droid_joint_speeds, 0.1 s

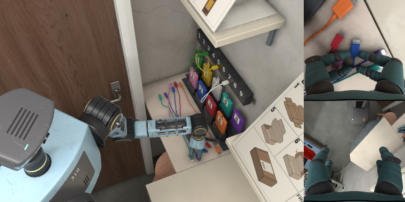R joints 150 29 -103 96 144 -103 -23, 330 -84 564, 0 0 -100, 0 100 0, 112, tips 19 -66 131, 19 66 131, -19 66 131, -19 -66 131. L joints -12 17 35 94 21 -92 71, 300 501 -9, 2 1 -100, 22 -98 0, 12, tips 19 14 108, 19 -14 108, -19 -13 108, -19 12 108. Torso joints 850. Base. Camera 502 -124 1240, -34 50 -80, 87 49 -6

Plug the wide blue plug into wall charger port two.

[0.00, 0.00, 0.00, 0.00, 0.00, 0.00, 0.00, 0.00, 0.000, 0.000, 0.000, 0.000, 0.000, 0.000, 0.000, 0.000, 0.000, 0.000, 0.000, 0.000, 0.00, 0.00, 0.00, 0.00, 0.00, 0.00, 0.00, 1.00, 0.000, -0.020, -0.026, 0.000, 0.035, -0.036, 0.000, 0.033, -0.027, 0.000, -0.029, -0.026, 0.000, 0.000, 0.000, 0.00]
